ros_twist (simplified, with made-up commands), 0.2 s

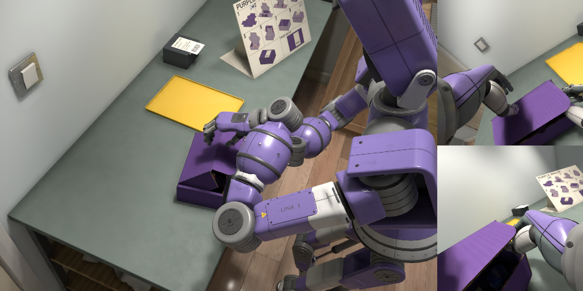R 435 -80 104, 82 23 -53, 41 -88 25, 0, tips 16 39 124, 20 54 126, 4 50 123, -13 49 122. L 426 29 197, 26 2 -96, -96 -7 -26, 35, tips 15 -22 124, 21 -72 125, 4 -72 125, -13 -72 122. Base. Camera 241 732 994, 17 -64 -75, -94 -34 8

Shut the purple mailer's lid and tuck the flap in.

right_twist: {linear: {x: -0.013, y: 0.011, z: -0.005}, angular: {x: -0.15, y: -0.02, z: 0.51}}
right_gripper: {position: 0.000}
right_thumb: {thumb_x: 0.001, thumb_y: -0.095, thumb_z: 0.040}
right_index: {index_x: 0.007, index_y: 0.056, index_z: 0.020}
right_middle: {middle_x: 0.000, middle_y: 0.022, middle_z: 0.010}
right_ring: {ring_x: -0.001, ring_y: 0.021, ring_z: 0.008}
left_twist: {linear: {x: -0.015, y: -0.002, z: -0.063}, angular: {x: 0.01, y: -0.10, z: 0.22}}
left_gripper: {position: 0.035}
left_thumb: {thumb_x: 0.000, thumb_y: 0.000, thumb_z: 0.000}
left_index: {index_x: 0.000, index_y: 0.000, index_z: 0.000}
left_middle: {middle_x: 0.000, middle_y: 0.000, middle_z: 0.000}
left_ring: {ring_x: 0.000, ring_y: 0.000, ring_z: 0.000}
cmd_vel: {linear: {x: 0.000, y: 0.000}, angular: {z: 0.00}}
